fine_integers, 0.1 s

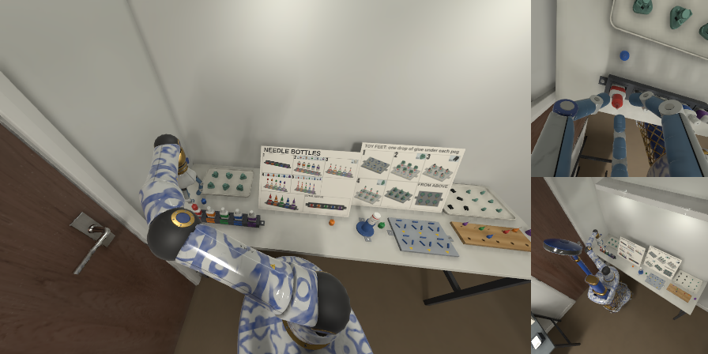R 520 343 918, -1 0 -100, -51 -86 1, 32, tips 0 -24 146, 20 12 146, -21 12 147. Base. Camera 18 135 1507, 67 -14 -73, -20 -98 0
51979,34291,91765,30226,-8272,-154,3173,0,-2375,14639,2042,1223,14646,-2078,1210,14656,0,0,0

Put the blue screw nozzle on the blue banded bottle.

53819,33835,90735,31329,-2082,-273,3190,0,-2295,14637,2051,1234,14641,-2085,1221,14651,8,9,1
